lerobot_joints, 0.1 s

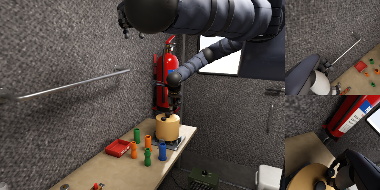R joints 64 15 -101 92 44 -106 148, 470 -84 916, 0 0 -100, 43 -90 0, 13, tips 15 27 124, 15 67 125, 6 43 74, -10 40 66, -21 39 60. L joints 90 72 -53 130 82 -98 54, 427 282 1314, 0 0 -100, -100 0 0, 29, tips 15 -17 125, 15 -77 126, 6 -44 74, -10 -40 66, -21 -39 60. Torso joints 846. Base. Camera -20 852 1305, 57 -78 -27, -81 -58 -2
{"right_j1.pos": 64.0, "right_j2.pos": 14.6, "right_j3.pos": -100.7, "right_j4.pos": 92.0, "right_j5.pos": 44.2, "right_j6.pos": -106.5, "right_j7.pos": 147.9, "right_grip.pos": 14, "right_thumb_x.pos": 14.7, "right_thumb_y.pos": 27.2, "right_thumb_z.pos": 124.4, "right_index_x.pos": 15.0, "right_index_y.pos": 67.1, "right_index_z.pos": 125.3, "right_middle_x.pos": 6.1, "right_middle_y.pos": 43.2, "right_middle_z.pos": 73.8, "right_ring_x.pos": -9.7, "right_ring_y.pos": 40.0, "right_ring_z.pos": 65.8, "right_little_x.pos": -21.1, "right_little_y.pos": 38.7, "right_little_z.pos": 59.8, "left_j1.pos": 89.9, "left_j2.pos": 71.6, "left_j3.pos": -52.9, "left_j4.pos": 129.7, "left_j5.pos": 82.4, "left_j6.pos": -98.1, "left_j7.pos": 54.0, "left_grip.pos": 30, "left_thumb_x.pos": 15.2, "left_thumb_y.pos": -16.7, "left_thumb_z.pos": 124.6, "left_index_x.pos": 15.0, "left_index_y.pos": -77.3, "left_index_z.pos": 125.6, "left_middle_x.pos": 6.2, "left_middle_y.pos": -43.6, "left_middle_z.pos": 74.1, "left_ring_x.pos": -9.8, "left_ring_y.pos": -40.0, "left_ring_z.pos": 66.1, "left_little_x.pos": -21.4, "left_little_y.pos": -39.0, "left_little_z.pos": 59.6, "t1.pos": 845.9, "forward.pos": 0.0, "left.pos": 0.0, "turn_left.pos": 0.0}

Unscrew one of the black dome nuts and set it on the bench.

{"right_j1.pos": 65.7, "right_j2.pos": 16.8, "right_j3.pos": -104.0, "right_j4.pos": 96.5, "right_j5.pos": 40.2, "right_j6.pos": -102.0, "right_j7.pos": 141.0, "right_grip.pos": 0, "right_thumb_x.pos": 15.7, "right_thumb_y.pos": 33.1, "right_thumb_z.pos": 123.4, "right_index_x.pos": 16.0, "right_index_y.pos": 61.1, "right_index_z.pos": 124.3, "right_middle_x.pos": 5.9, "right_middle_y.pos": 43.7, "right_middle_z.pos": 73.7, "right_ring_x.pos": -9.8, "right_ring_y.pos": 40.0, "right_ring_z.pos": 65.6, "right_little_x.pos": -21.1, "right_little_y.pos": 39.7, "right_little_z.pos": 58.8, "left_j1.pos": 89.9, "left_j2.pos": 71.5, "left_j3.pos": -52.9, "left_j4.pos": 129.7, "left_j5.pos": 82.4, "left_j6.pos": -98.1, "left_j7.pos": 54.0, "left_grip.pos": 30, "left_thumb_x.pos": 14.6, "left_thumb_y.pos": -16.5, "left_thumb_z.pos": 125.0, "left_index_x.pos": 14.6, "left_index_y.pos": -77.2, "left_index_z.pos": 125.7, "left_middle_x.pos": 6.2, "left_middle_y.pos": -44.3, "left_middle_z.pos": 74.2, "left_ring_x.pos": -9.8, "left_ring_y.pos": -40.0, "left_ring_z.pos": 66.2, "left_little_x.pos": -20.7, "left_little_y.pos": -39.1, "left_little_z.pos": 59.7, "t1.pos": 845.9, "forward.pos": 0.0, "left.pos": 0.0, "turn_left.pos": 0.0}
